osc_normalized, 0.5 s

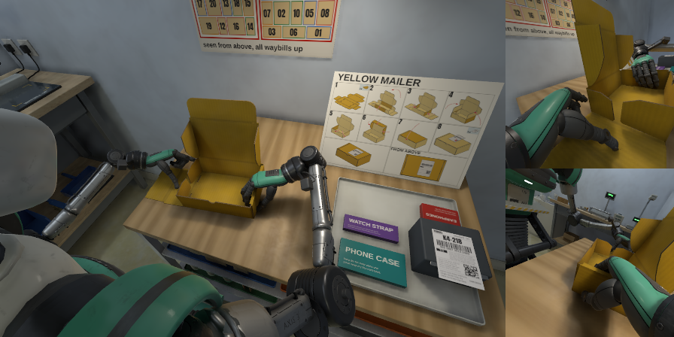R 451 -146 803, -40 25 -88, -15 93 33, 14, tips 15 35 125, 21 63 124, 4 66 125, -12 61 121, -27 70 109. L 509 133 802, 0 -67 -74, -80 44 -40, 66, tips 39 6 122, 15 -106 124, 6 -44 74, -10 -40 66, -21 -39 59. Base. Camera 102 -327 1392, 61 30 -73, 35 -93 -9

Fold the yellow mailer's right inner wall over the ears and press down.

[0.008, 0.002, 0.092, 0.000, 0.000, 0.000, 0.32, -0.008, -0.146, 0.014, 0.000, 0.052, 0.004, 0.000, 0.031, 0.006, 0.002, 0.075, 0.003, 0.000, 0.037, -0.001, 0.001, -0.003, -0.007, 0.000, 0.000, 0.000, -0.56, -0.038, -0.002, 0.005, 0.000, 0.000, 0.000, 0.000, 0.000, 0.000, 0.000, 0.000, 0.000, 0.000, 0.000, 0.000, 0.000, 0.000, 0.000]
